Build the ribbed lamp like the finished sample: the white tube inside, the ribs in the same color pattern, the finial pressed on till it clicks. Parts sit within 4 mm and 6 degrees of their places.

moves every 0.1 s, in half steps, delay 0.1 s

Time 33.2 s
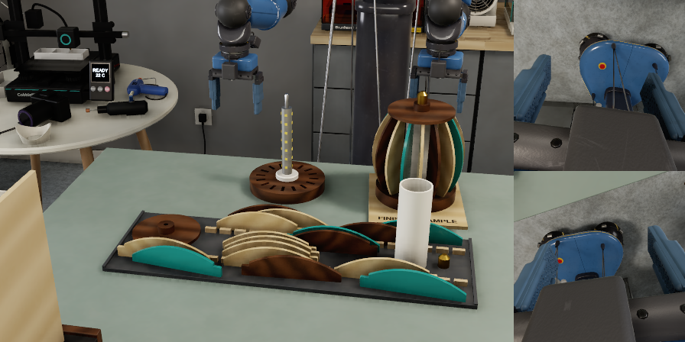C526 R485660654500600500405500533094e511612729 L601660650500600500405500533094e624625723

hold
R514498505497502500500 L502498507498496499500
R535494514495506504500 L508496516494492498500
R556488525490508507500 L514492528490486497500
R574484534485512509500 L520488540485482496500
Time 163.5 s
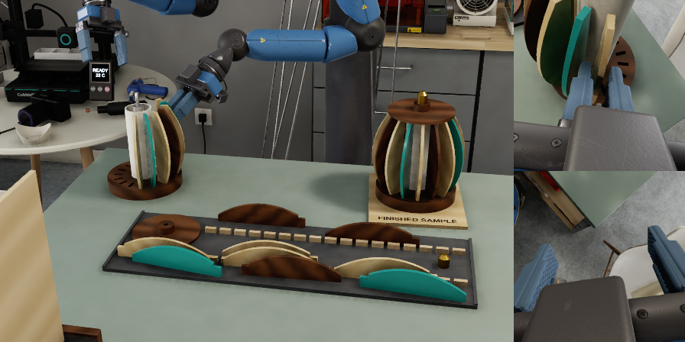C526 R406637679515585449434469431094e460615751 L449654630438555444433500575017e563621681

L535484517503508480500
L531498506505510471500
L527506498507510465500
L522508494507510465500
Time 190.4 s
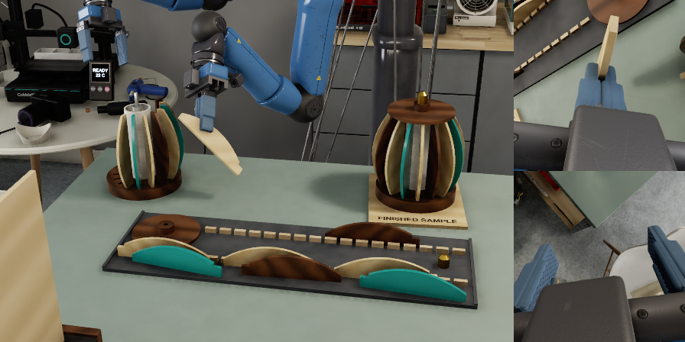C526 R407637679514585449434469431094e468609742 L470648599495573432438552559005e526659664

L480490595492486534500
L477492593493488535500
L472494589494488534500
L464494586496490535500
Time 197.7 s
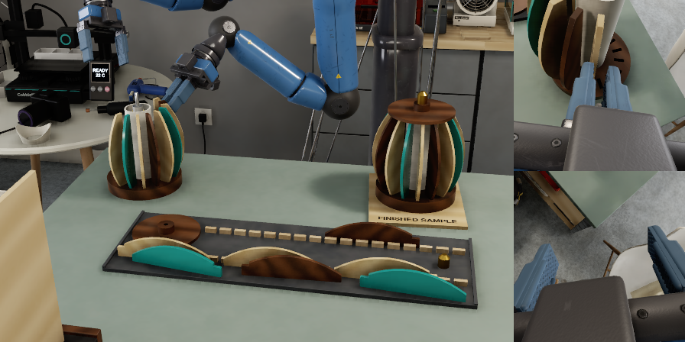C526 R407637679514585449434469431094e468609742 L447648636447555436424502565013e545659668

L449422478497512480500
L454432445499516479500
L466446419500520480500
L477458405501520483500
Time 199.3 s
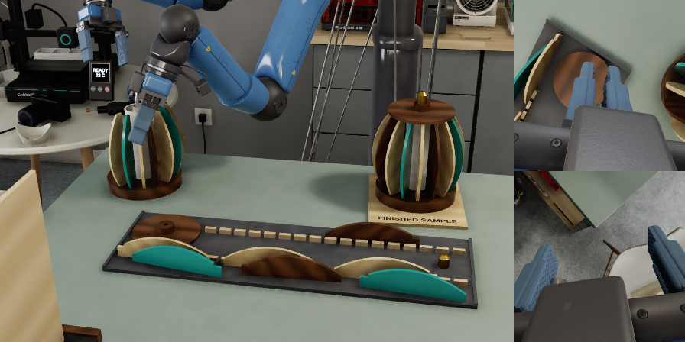C526 R407637679514585449434469431094e468609742 L441644567462589473486524596013e502644629

L537544412509524475500
L540544412511524473500
L540544415511524473500
L538542421509524475500
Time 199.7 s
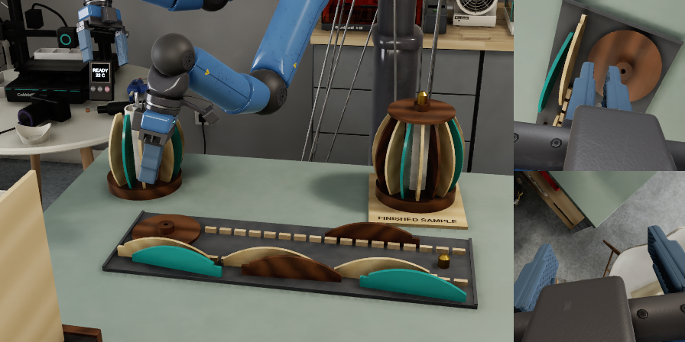C526 R407637679514585449434469431094e468609742 L449654547477596487508516598013e501634615

L536540430508522476500
L535540438507520478500
L528538454506516482500
L520534467503512487500
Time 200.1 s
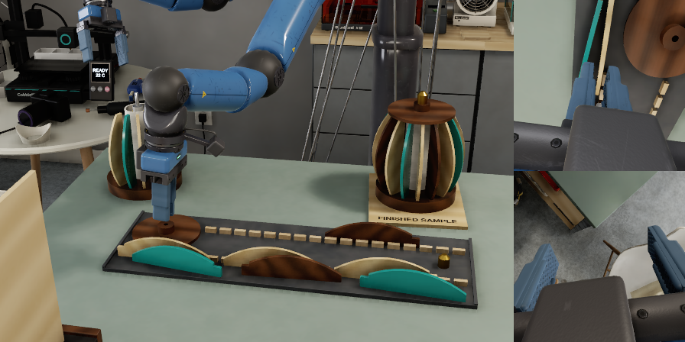C526 R407637679514585449434469431094e468609742 L457664531493600498527504596013e499619602

L510532480502508491500
L503530492
L500520497
hold
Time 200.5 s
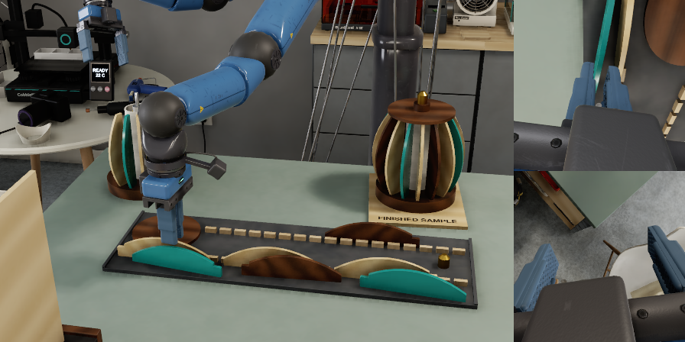C526 R407637679514585449434469431094e468609742 L460671526500600501533499594013e498610597

hold
L499500502
hold
hold
L500514500
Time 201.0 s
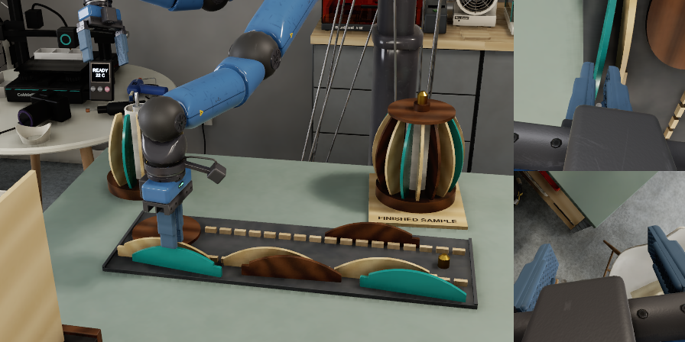C526 R407637679514585449434469431094e468609742 L460672526500600500533500594013e497610597

L500528503500502500500
L500530503
L500524500
L500512500
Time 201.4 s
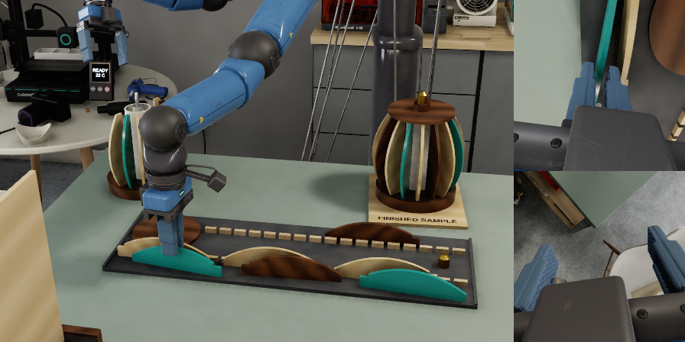C526 R407637679514585449434469431094e468609742 L460677527500600500534500594013e497609597

hold
hold
L500498500500500500487
hold
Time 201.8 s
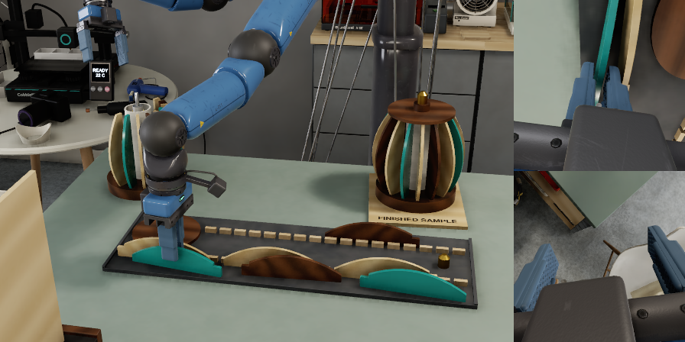C526 R407637679514585449434469431094e468609742 L460679526500600500534500594013e497609596

hold
hold
hold
hold
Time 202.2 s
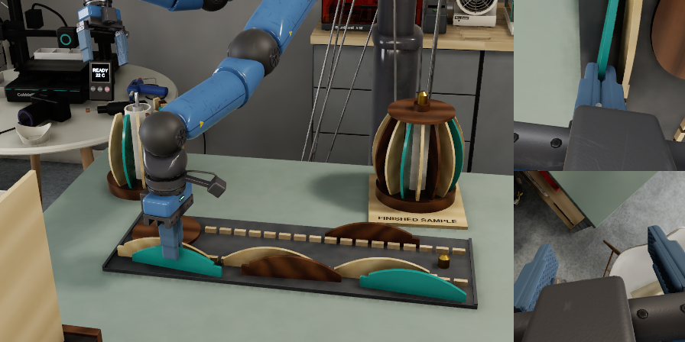C526 R407637679514585449434469431094e468609742 L460679526500600500534500594005e497608596

hold
L502500501
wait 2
L500476500
L500452500
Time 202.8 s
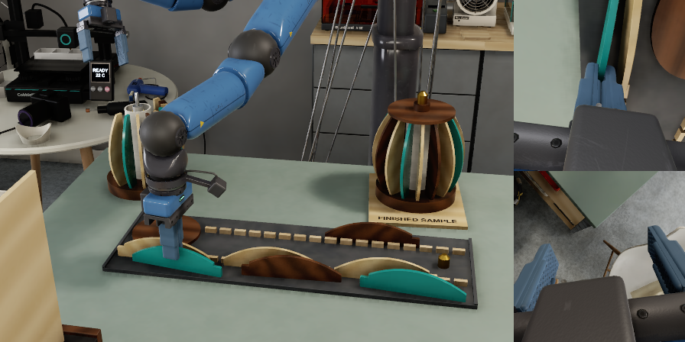C526 R407637679514585449434469431094e468609742 L460679526500600500534500594005e497609596

L501440506497498500500
L500440513495496504500
L497454523492492507500
L497472533489486511500
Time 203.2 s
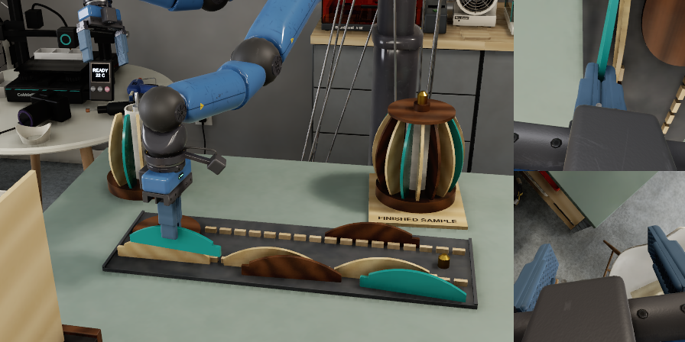C526 R407637679514585449434469431094e468609742 L460667527499600498533503594005e498614599

L497482543486482515500
L497482550484480518500
L496480558483480519500
L497480563481478521500
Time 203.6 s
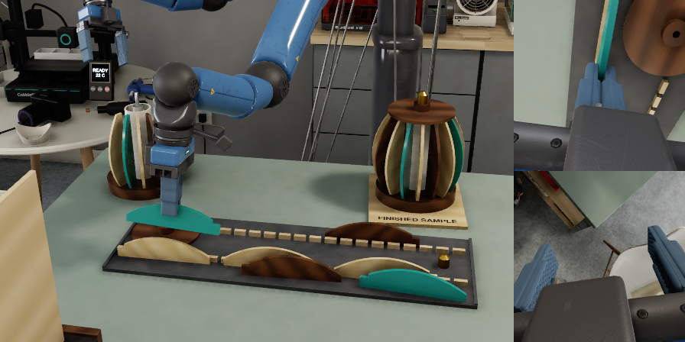C526 R407637679514585449434469431094e468609742 L459662536489598486520516597005e503631610

L497478566480478520500
L497478566480478520500
L497478566480476523500
L499478567480476523500
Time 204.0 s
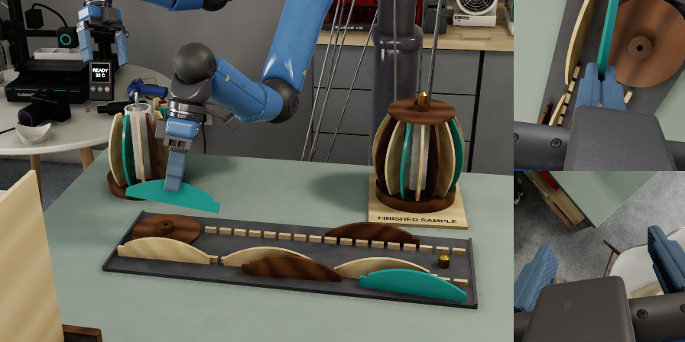C526 R407637679514585449434469431094e468609742 L458657551478592469500532595005e508645627

L500476568481478521500
L500476568481478521500
L500476568482478524500
L502476567482478524500
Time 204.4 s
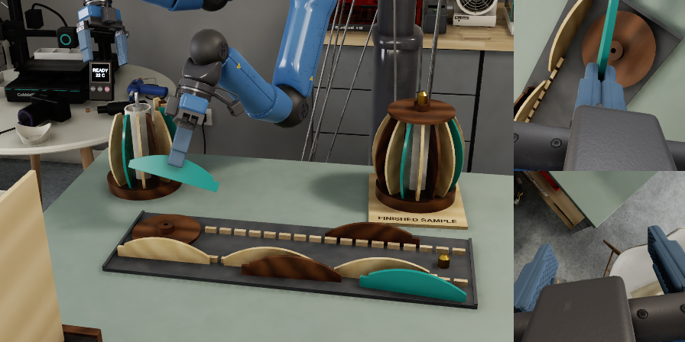C526 R407637679514585449434469431094e468609742 L458652566470582451476544587005e515654644

L503476565482478524500
L504476566482478524500
L504474566482478524500
L506474568482478524500
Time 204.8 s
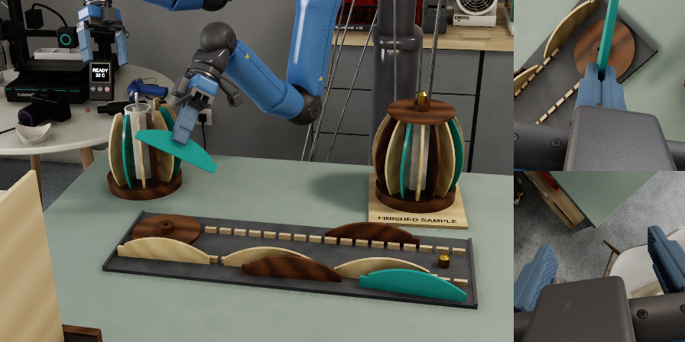C526 R407637679514585449434469431094e468609742 L459647581466568434454549574005e525659659

L508476569483478525500
L508478569483480525500
L509480570484482528500
L510480576485482529500
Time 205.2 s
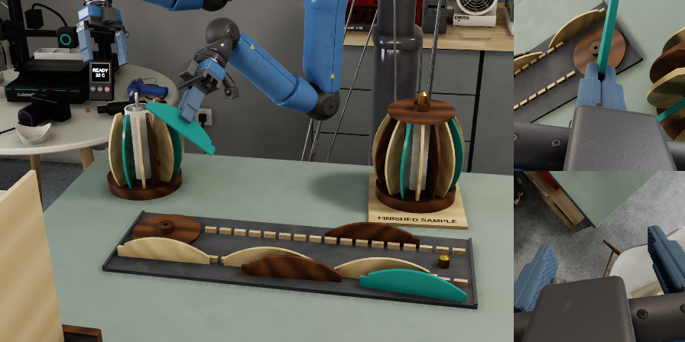C526 R407637679514585449434469431094e468609742 L460641597467551421434547558005e537660669

L509484580485484529500
L507490586485486529500
L501500591487488530500
L493508595487488530500
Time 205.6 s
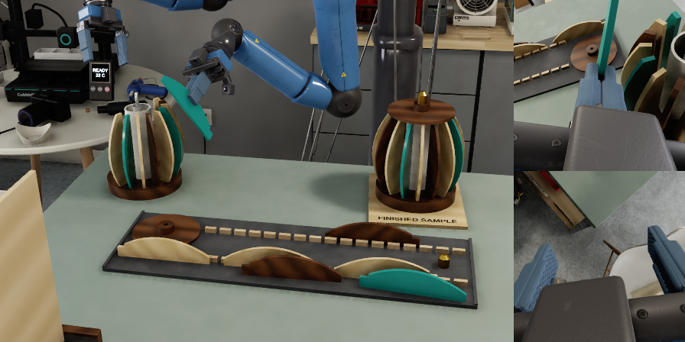C526 R407637679514585449434469431094e468609742 L462638615468534412418536544005e550659669

L480518595486488532500
L467526593487490533500
L451534581487490533500
L437542565487488530500
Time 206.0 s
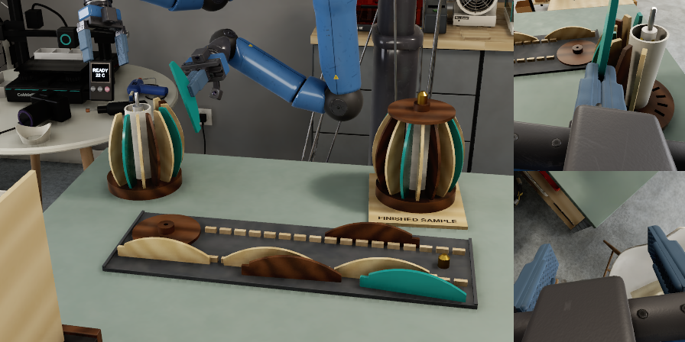C526 R407637679514585449434469431094e468609742 L458641636469516406408519534005e547659664

L432546543488490526500
L435544518490492523500
L453532482
L474520452500500503500
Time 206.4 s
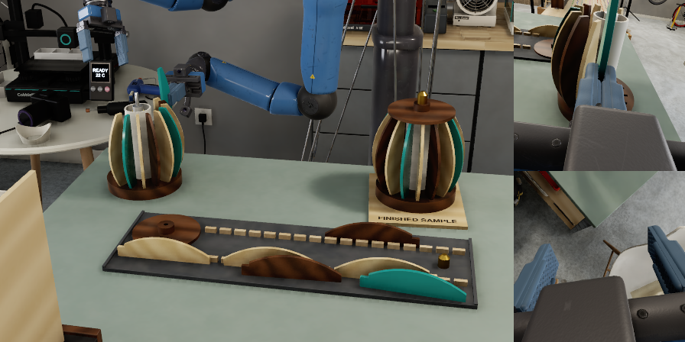C526 R407637679514585449434469431094e468609742 L444650646474500403403502526005e532660670

L489514449
L493512460500500500500
L497506478
hold
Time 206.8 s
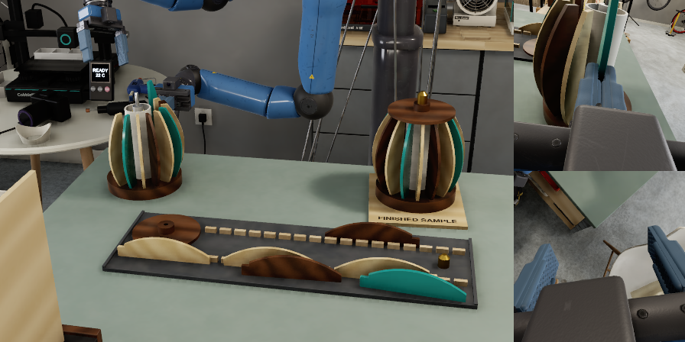C526 R407637679514585449434469431094e468609742 L440654636475499403403500525005e531660670

hold
hold
L498504493
L496508489
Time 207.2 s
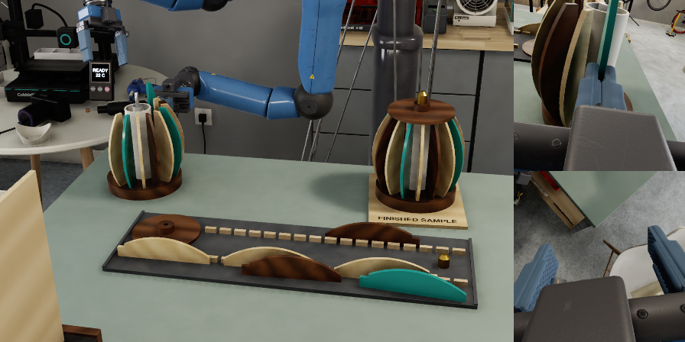C526 R407637679514585449434469431094e468609742 L440654635475500403403500525005e531660670

L496512492
L500514497
L500514500
L500512500
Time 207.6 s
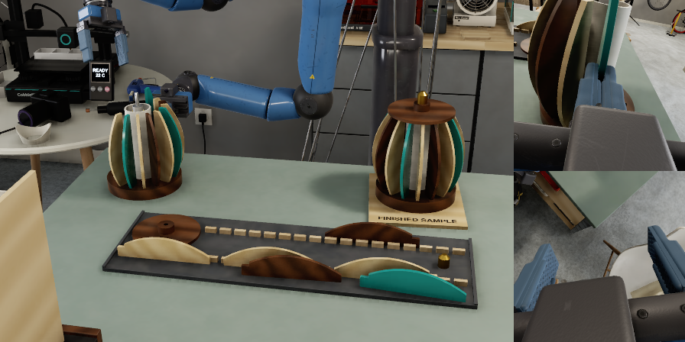C526 R407637679514585449434469431094e468609742 L439657634475500403403500525005e531660670

L500510500
L500510500
hold
hold
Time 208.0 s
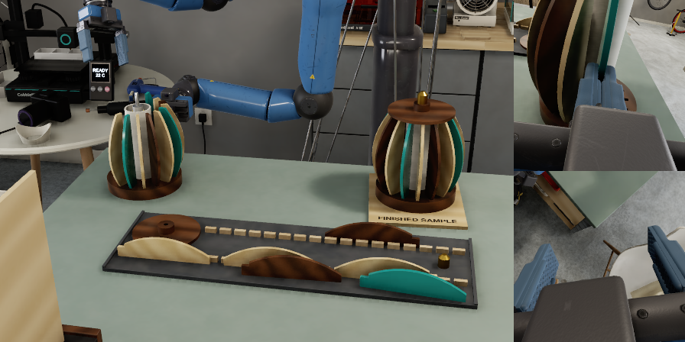C526 R407637679514585449434469431094e468609742 L439660634475499403403500525005e531660670

hold
L503506500500502500500
L503510500500504500500
L506508499500510500500
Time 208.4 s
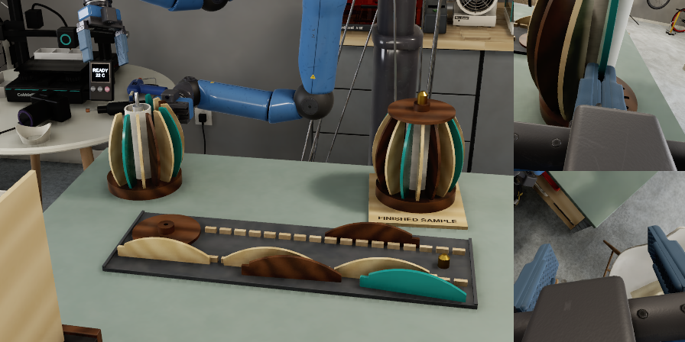C526 R407637679514585449434469431094e468609742 L439661634474500404404500526005e532660670

L510502497500516500500
L514502495500522500500
L516502492500528500500
L516502492500534500500
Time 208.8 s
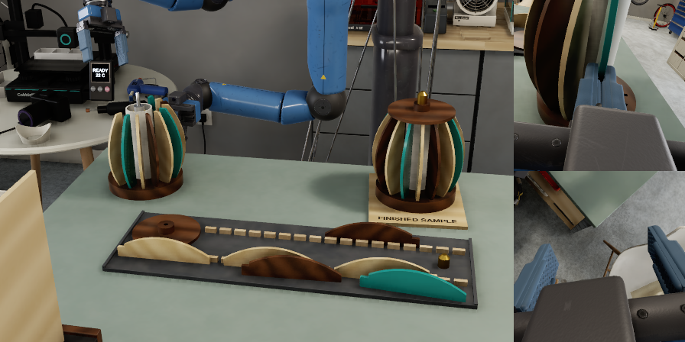C526 R407637679514585449434469431094e468609742 L441661633462500407407500538005e539660668

L515500491500534500500
L513500493500530500500
L510500493500528500500
L506500495500522500500
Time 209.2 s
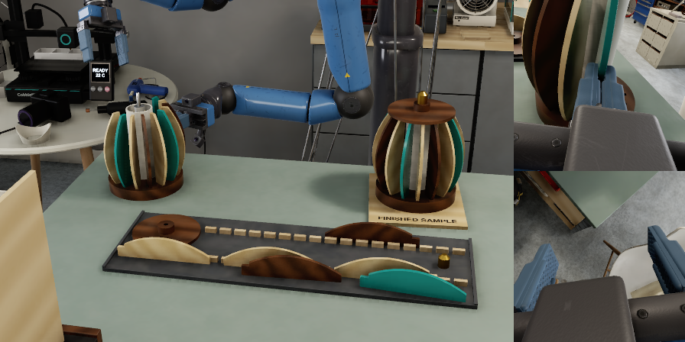C526 R407637679514585449434469431094e468609742 L445661631443500418418500557005e555658665

L505500496500516500500
hold
hold
hold
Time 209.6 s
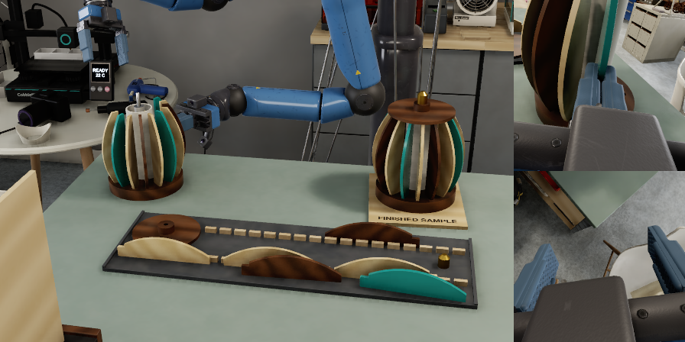C526 R407637679514585449434469431094e468609742 L446661630437500422422500563006e562656665

hold
hold
hold
hold
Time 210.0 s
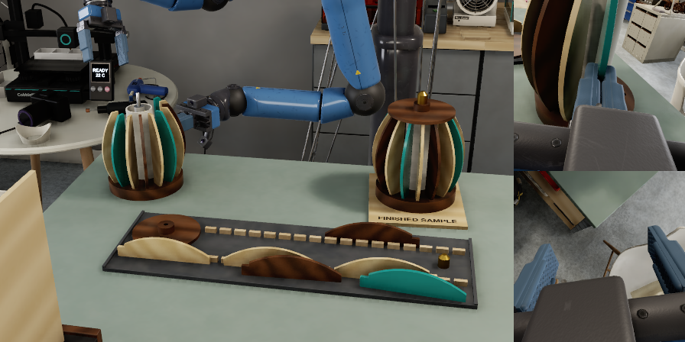C526 R407637679514585449434469431094e468609742 L446661630437500422422500563006e562656665

hold
L499500502500504500511
hold
hold
hold
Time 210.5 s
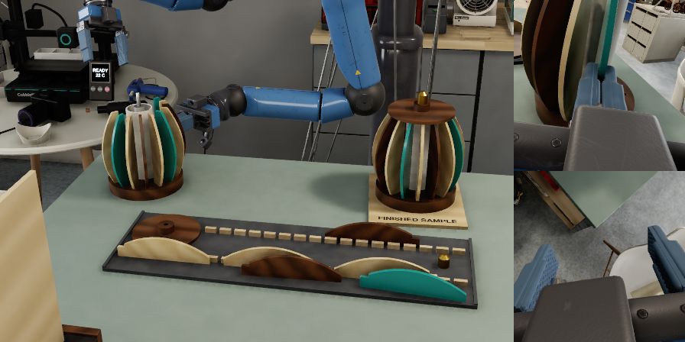C526 R407637679514585449434469431094e468609742 L446661630437500422422500563006e562656665

L500500500
hold
L505500504
L517498518
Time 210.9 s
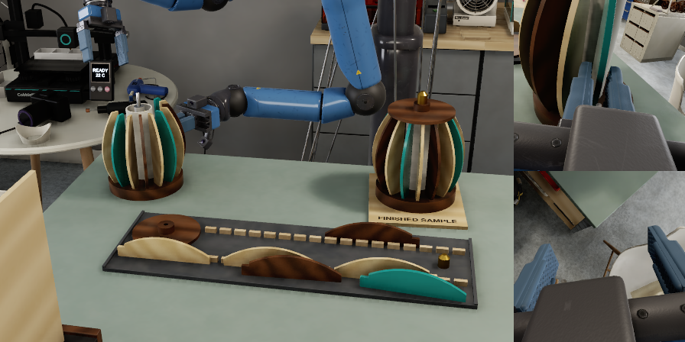C526 R407637679514585449434469431094e468609742 L445662631436500423423500564017e562656665

L531490532
L542474530507494500500
L548458517515486504500
L545444494522480507500
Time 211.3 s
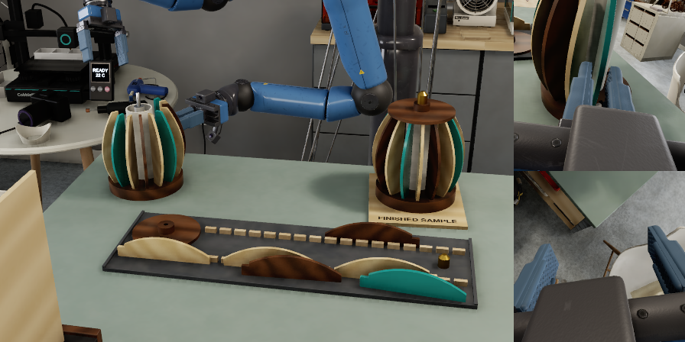C526 R407637679514585449434469431094e468609742 L452659636437501422422498563017e566654661

L536436472525478509500
L529438459525476509500
L521446453527474508500
L515454448527474508500
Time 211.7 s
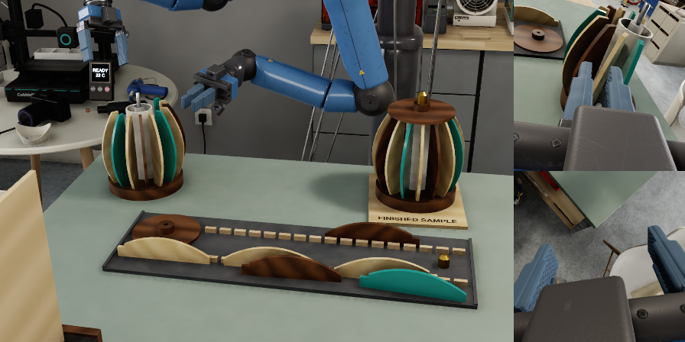C526 R407637679514585449434469431094e468609742 L460646631450513415414483548017e565655661

L510462445525476509500
L505470441525476509500
L502478438527476511500
L499488439527476511500
